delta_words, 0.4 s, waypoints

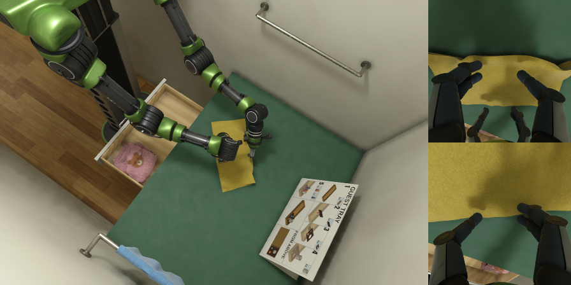R 148 1324 423, 2 100 -3, 14 -4 -99, 60, tips 0 -39 145, 12 38 147, -12 38 147. L 281 1308 446, 1 100 1, 7 1 -100, 60, tips 0 39 146, 12 -38 147, -12 -38 147. Base. Camera 2170, 8 94 33, 100 -9 0

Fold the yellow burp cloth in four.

R down 23 away 2 tipaway 1 cw 1 tipleft 1t500500500i500500500m500500500 L right 2 down 35 near 4 ccw 4 tipleft 1 open 1t500500500i500500500m500500500 B500500500
